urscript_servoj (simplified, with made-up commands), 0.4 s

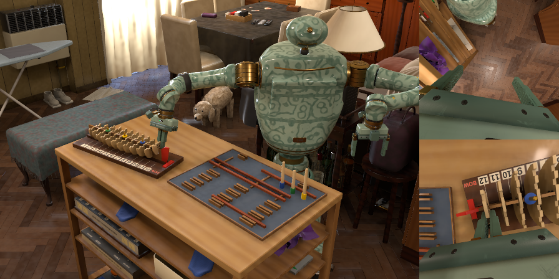R joints 128 121 -112 115 -142 102 -3, 292 -608 92, 25 -17 -95, -56 -83 0, 6. L joints 98 60 -93 132 120 -106 105, 371 235 95, 0 0 -100, 0 100 0, 110. Torso joints 304. Base. Camera 1999 -391 1016, -88 -1 -47, 0 100 -1
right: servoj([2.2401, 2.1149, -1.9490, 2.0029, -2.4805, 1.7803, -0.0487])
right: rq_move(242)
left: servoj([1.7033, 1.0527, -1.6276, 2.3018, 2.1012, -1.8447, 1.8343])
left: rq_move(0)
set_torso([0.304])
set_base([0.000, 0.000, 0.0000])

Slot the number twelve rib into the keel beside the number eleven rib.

right: servoj([2.2376, 2.1108, -1.9538, 1.9838, -2.4681, 1.7741, -0.0581])
right: rq_move(255)
left: servoj([1.7055, 1.0497, -1.6281, 2.3018, 2.1033, -1.8463, 1.8378])
